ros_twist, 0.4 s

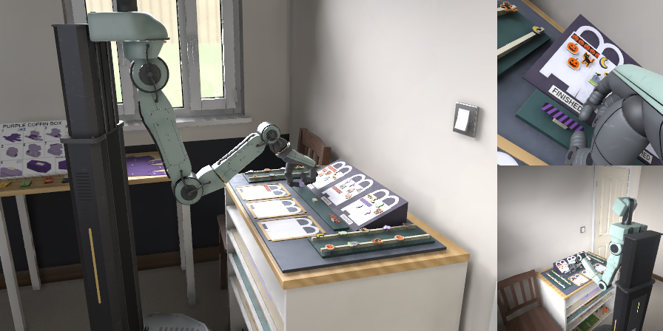R 573 188 27, 5 2 -100, 95 31 5, 7, tips 22 38 129, 24 75 130, 8 52 89, -14 49 80. Base. Camera 495 -1429 619, -7 95 -30, 100 7 -2

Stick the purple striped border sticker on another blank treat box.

twist: {linear: {x: 0.000, y: 0.000, z: -0.005}, angular: {x: 0.00, y: 0.00, z: 0.00}}
gripper: {position: 0.004}
thumb: {thumb_x: -0.001, thumb_y: 0.007, thumb_z: 0.001}
index: {index_x: -0.003, index_y: -0.003, index_z: 0.000}
middle: {middle_x: 0.000, middle_y: 0.000, middle_z: 0.000}
ring: {ring_x: 0.000, ring_y: 0.000, ring_z: 0.000}
cmd_vel: {linear: {x: 0.000, y: 0.000}, angular: {z: 0.000}}
